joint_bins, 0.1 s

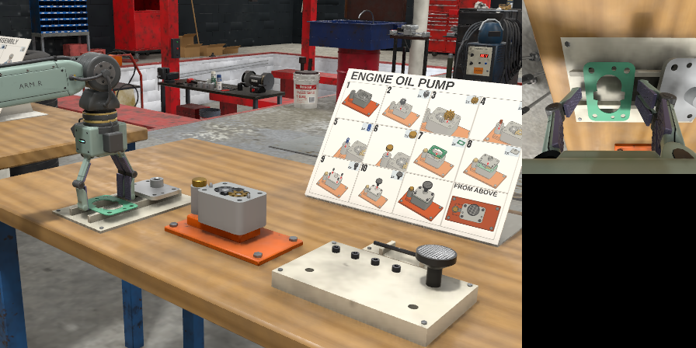R joints -101 91 85 89 -91 -95 76, 539 462 34, 0 -1 -100, 91 42 0, 88. Torso joints 617. Base. Camera 334 -716 420, 40 87 -28, 91 -41 1

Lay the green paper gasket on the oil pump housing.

128 128 128 128 128 128 128 186 128 128 128 128
